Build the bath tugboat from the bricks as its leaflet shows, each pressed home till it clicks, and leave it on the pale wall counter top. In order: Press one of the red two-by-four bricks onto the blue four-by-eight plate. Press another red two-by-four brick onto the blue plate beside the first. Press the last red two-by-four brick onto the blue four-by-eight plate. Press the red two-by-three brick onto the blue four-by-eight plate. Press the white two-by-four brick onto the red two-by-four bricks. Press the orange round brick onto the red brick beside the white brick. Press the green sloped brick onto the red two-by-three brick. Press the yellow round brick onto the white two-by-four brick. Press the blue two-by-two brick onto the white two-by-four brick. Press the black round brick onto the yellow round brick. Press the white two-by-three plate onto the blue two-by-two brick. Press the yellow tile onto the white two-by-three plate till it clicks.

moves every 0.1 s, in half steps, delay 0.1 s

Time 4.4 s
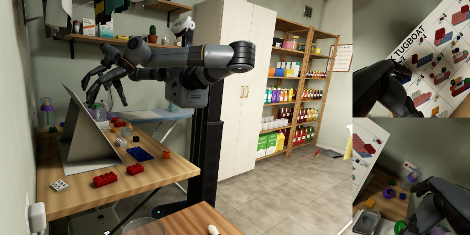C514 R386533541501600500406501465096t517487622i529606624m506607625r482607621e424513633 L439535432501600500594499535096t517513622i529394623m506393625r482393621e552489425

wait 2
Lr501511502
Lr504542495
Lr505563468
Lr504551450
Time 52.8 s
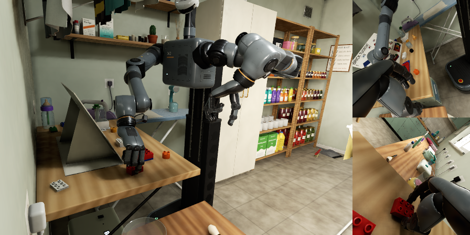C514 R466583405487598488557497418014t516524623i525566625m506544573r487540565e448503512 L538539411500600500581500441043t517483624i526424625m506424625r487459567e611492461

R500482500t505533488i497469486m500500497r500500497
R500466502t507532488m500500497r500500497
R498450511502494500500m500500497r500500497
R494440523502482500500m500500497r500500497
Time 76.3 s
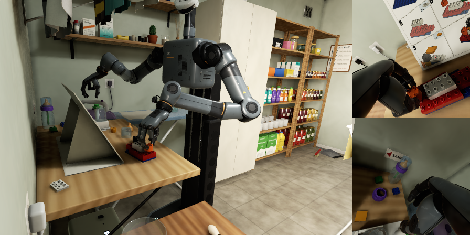C514 R381543536500600500400500508043t517517623i526576625m506576625r487540566e425517620 L476572432500600500558500582023t517473623i525433625m506434624r486458557e578542468

L500502500
hold
L500500500500500500500
L497502505502500502500
L494504511503498504500
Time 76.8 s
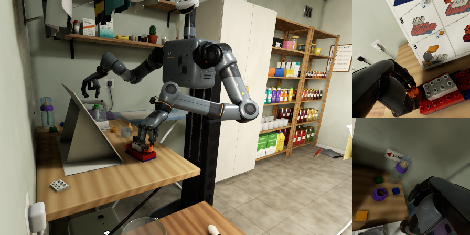C514 R381543536500600500400500508043t517517623i526576625m506576625r487540566e425517620 L476572432500600500557500582023t517473623i525433625m506434624r486458557e577543469

L494506513503498504500
L497506509
L498506502
R500500500 L500506500
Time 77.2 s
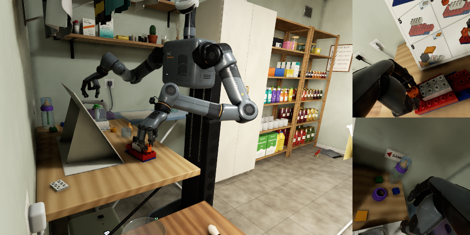C514 R381543536500600500400500508043t517517623i526576625m506576625r487540566e425517620 L475573434498600502556500583023t517473623i525433625m506434624r486458557e577543470

L500506500
L500506500
L500504500
hold
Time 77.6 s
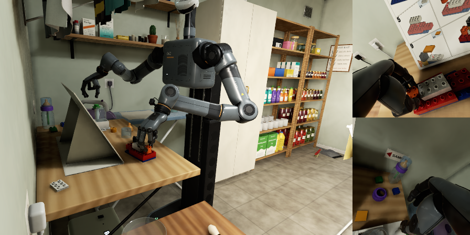C514 R381543536500600500400500508043t517517623i526576625m506576625r487540566e425517620 L475574434498600502556500583023t517473623i525433625m506434624r486458557e577543470

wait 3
L502502498
L502504498
L500508498
L500514500
L500518500
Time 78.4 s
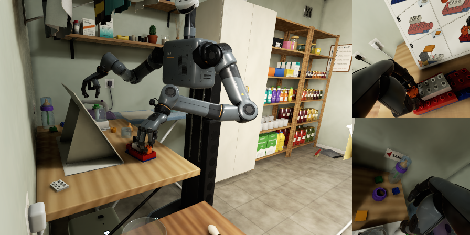C514 R381543536500600500400500508043t517517623i526576625m506576625r487540566e425517620 L475575434498600501556500583023t517473623i525434625m506434624r486458557e577543470

L500520500
L500518500
L500516500
L500510500
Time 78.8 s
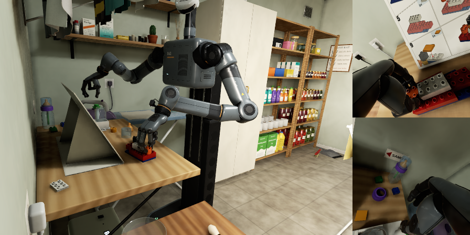C514 R382543536500600499400500508043t517517623i526576625m506576625r487540566e425517620 L475575434497600501556501583023t516473623i525434625m506434624r486458557e577543471

L500504500
L500498500
L500494500
L500492500
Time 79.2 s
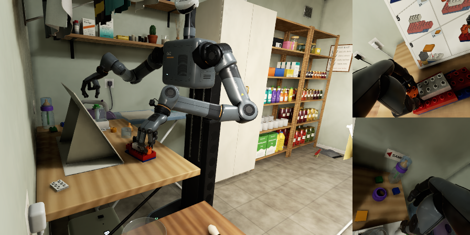C514 R381543536500600500400500508043t517517623i526576625m506576625r487540566e425517620 L475575434498600502556500583023t516473623i525434625m506434624r486458557e577544470

hold
hold
hold
L500504500t501484496i499509498m500508497
L500506500t501500500i500501500m500501500
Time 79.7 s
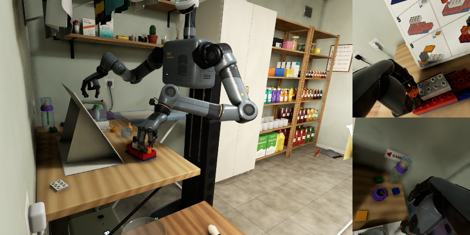C514 R381543536500600500400500508043t517517623i526576625m506576625r487540566e425517620 L475574434498600502556500583023t516473623i525434625m506434624r486458557e577543470

L500504500t500501500i500499500m500499500
L500502500t500501500i500498500m500498500
Lt500501500i500498500m500498500
L500498500t500502500i500497500m500497500
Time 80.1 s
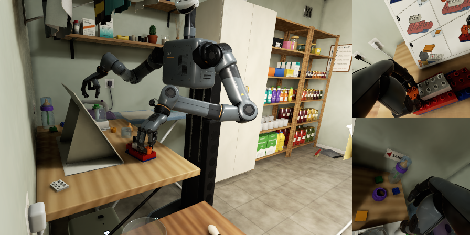C514 R381543536500600500400500508043t517517623i526576625m506576625r487540566e425517620 L475575434498600502556500583028t516476624i525431625m506431625r486458557e577543471

L500486500t500507500i501493500m500493500r500501503e500496490
L500468500t500506500r500501505
L502440500t500504500i500496500m500496500r500501505
L500416500r500501505
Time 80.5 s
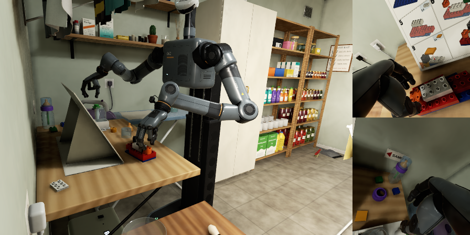C514 R381543536500600500400500508043t517517623i526576625m506576625r487540566e425517620 L475568434498600502556500583041t516482624i526425625m506425625r487459562e576543468

L500406500r500501505
L500410500
L500436500
L500464500
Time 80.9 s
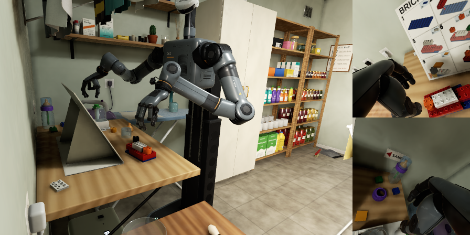C514 R381543536500600500400500508043t517517623i526576625m506576625r487540566e425517620 L475550434498600502556500583041t516482623i526425625m506425625r487460566e570543463

L500484500
hold
hold
hold
B500500497
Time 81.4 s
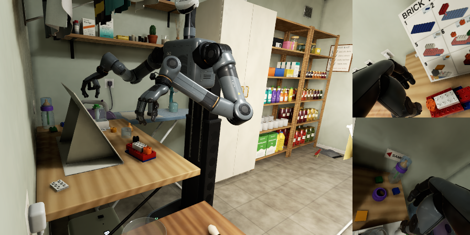C514 R381543536500600500400500508043t517517623i526576625m506576625r487540566e425517620 L475548434498600502556500583041t516482623i526425625m506425625r487460566e568543462

B500500489
B500500477
L498500502 B500500464
R499500504 B500500454
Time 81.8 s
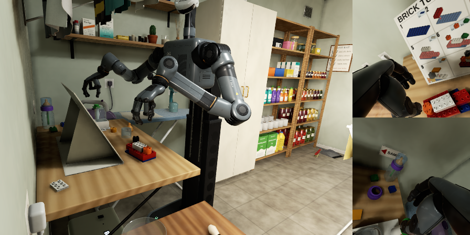C514 R381543544500600500401500514043t517517623i526576625m506576625r487540566e430517626 L468548437498600502561500579041t516482623i526425625m506425625r487460566e563543460

B500500445
L498498502 B500500438
R502500502 B500500431
L500500500 B500500426
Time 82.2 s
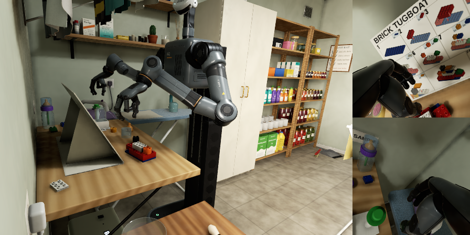C514 R383543572500600500405500532043t517517623i526576625m506576625r487540566e446517643 L448548450498600502575500566041t516482623i526425625m506425625r487460566e545543454

R500500502500502500500 B500500424
B500500423
B500500424
B500500427
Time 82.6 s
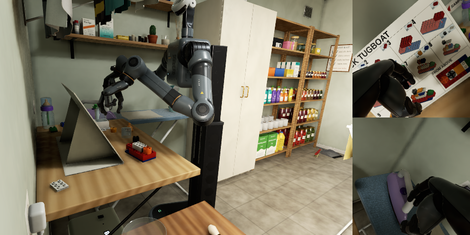C514 R392543604500600500416500554043t517517623i526576625m506576625r487540566e470517658 L427548471499600502588500547041t516482623i526425625m506425625r487460566e523543451

B500500431
B500500438
B500500446
B500500455
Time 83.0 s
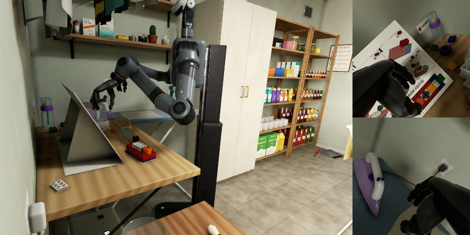C514 R405543629500600500428500570043t517517623i526576625m506576625r487540566e492517666 L414548491500600502596500529041t516482623i526425625m506425625r487460566e504543454

R500500498 B500500465
B500500477
R499498496 L502500498 B500500489
R497498496500498500500 L501500496
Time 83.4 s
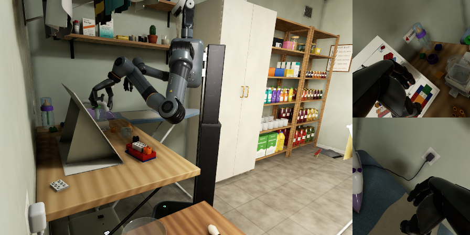C514 R412543638500600500434500575043t517517623i526576625m506576625r487540566e502517669 L410548500500600502598500521041t516482623i526425625m506425625r487460566e496543455

hold
hold
hold
hold
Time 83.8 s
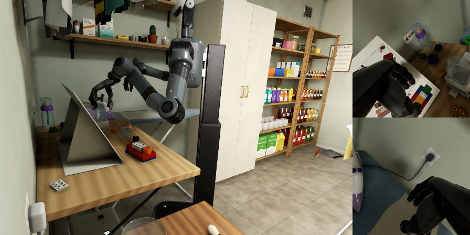C514 R411543637500600499433500574043t517517623i526576625m506576625r487540566e502517669 L410548499500600503598500521041t516482623i526425625m506425625r487460566e497543455

L485498509500498500500t500503500i500497500m500497500
L467498520500494500500t500505500i500495500m500495500
L438498539500490500500
L412500556500486500500
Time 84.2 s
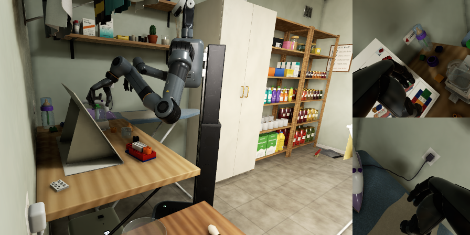C514 R412542637500600500433500574043t517517623i526576625m506576625r487540566e501517669 L402547504500600503597500526049t516486623i527421625m506420625r487460566e487544460

L395504563500482498500
L388506558498480500500
L385514536498478500500
L380524513500474500500e421466548
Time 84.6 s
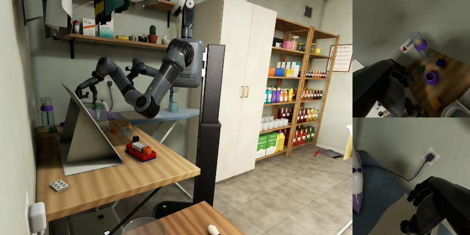C514 R411543638500600500433500574043t517517623i526576625m506576625r487540566e501517669 L378549515501600501592499540051t516487623i527420625m506420625r487460566e464541474

L383534484500472502500e435464534
L390542460498470502500
L397546455498468502500
L406550460500468502500
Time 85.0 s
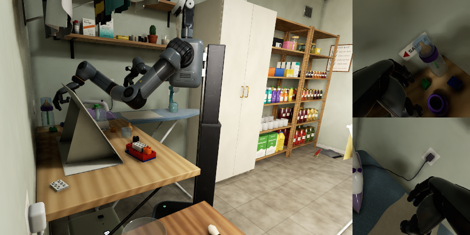C514 R411543637500600500433500574043t517517623i526576625m506576625r487540566e501517669 L353558509501600500580499560051t516487623i527420625m506420625r487460566e450532482

L428566472500474502500
L452580482499480504500
L478570488
L493550493500496502500
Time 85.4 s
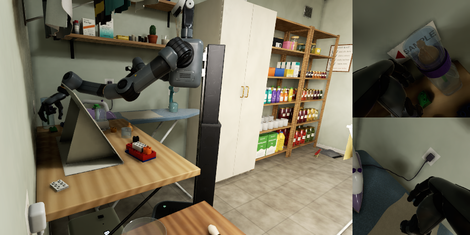C514 R411543638500600499433500574043t517517623i526576625m506576625r487540566e501517669 L341573505501600500570500571051t516487623i527420625m506420625r487460566e444527490

L501528496
hold
hold
hold
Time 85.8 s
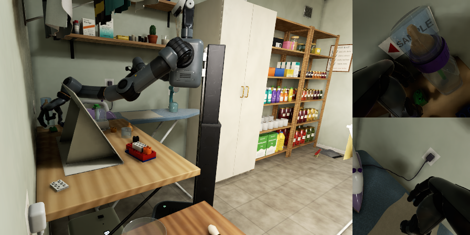C514 R411543637500600499433500574043t517517623i526576625m506576625r487540566e501517669 L341576505500600500570500572051t516487623i527420625m506420625r487460566e444527491

L500518502500502502500t500493500i500505500m500505500
L501534504
L502532502500502500500i499505500m500506500
L500520500t500496500i499506500m500506500
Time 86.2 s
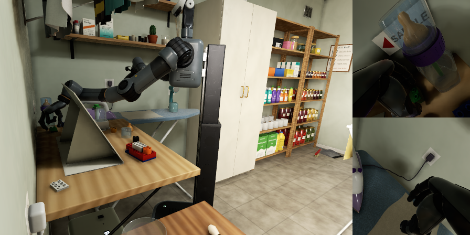C514 R411543637500600499433500574043t517517623i526576625m506576625r487540566e501517669 L341581505500600500571500571040t516481624i526425625m506425625r487460566e445528492

L500510500t500496500i499506500m500506500
Li499506500m500506500
L500500500t500496500i499506500m500506500
Lt500496500i499506500m500506500
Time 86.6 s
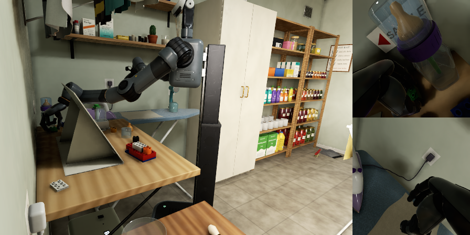C514 R411543637500600499433500574043t517517623i526576625m506576625r487540566e501517669 L341583505500600500571500571030t516478624i525432625m506432625r487460566e445528492

Lt501499500i500502500m500501500
L500498500t502487497i499507498m500506497r500500499
L500484500t503474492i499512496m500511495r500500497
L500462500t503466488i499517494m500515493
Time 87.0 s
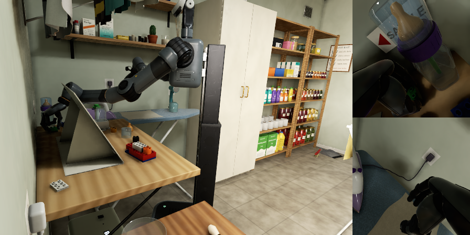C514 R411543637500600499433500574043t517517623i526576625m506576625r487540566e501517669 L341581505500600500571500571026t517476623i525433625m506434624r487460565e445528492

L502430500r500500497e495492481
L504402499500504500500t504467488i499518494m500517493r500500497e493490473
L519392507500518500500r500500497e506500462
L539398514500538500500r500500497
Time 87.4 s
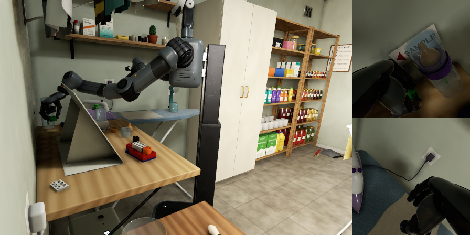C514 R411543638500600499433500574043t517517623i526576625m506576625r487540566e501517669 L343562506499600500575500566025t516476623i525434625m506434624r487460561e445527486

L562418520500562500500
L581440524500580500500r500499497
L591460523500588500500
L591472519500590500500e561516420
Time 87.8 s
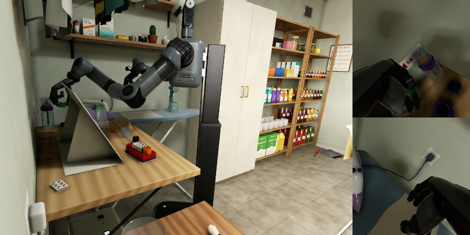C514 R411543637500600499433500574043t517517623i526576625m506576625r487540566e502517669 L359548511499600500599501517025t516476623i525434625m506434624r487459558e456534471

L591480510500592500500r500499499
L591486500500590498500
L591492488498590498500
L594496478495590497500
